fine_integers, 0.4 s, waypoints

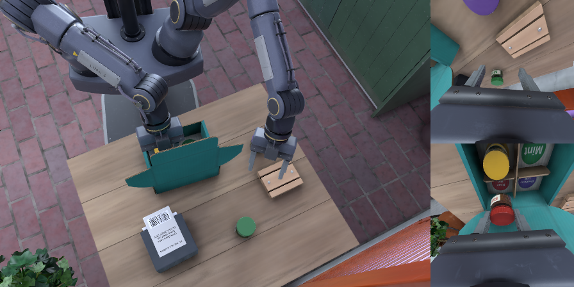R 534 58 137, 40 6 -91, -14 99 0, 51. L 598 324 107, 42 -17 -89, 47 88 5, 75. Base. Camera 901 82 1073, -39 11 -92, 19 98 4
53414,5845,13659,-1943,27144,381,5063,59800,32388,10742,6634,25962,-820,7476,0,0,0

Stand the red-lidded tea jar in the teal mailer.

53376,5681,13272,-1984,27146,394,4200,70734,25624,9731,6334,25533,-1595,7476,0,-5,-1
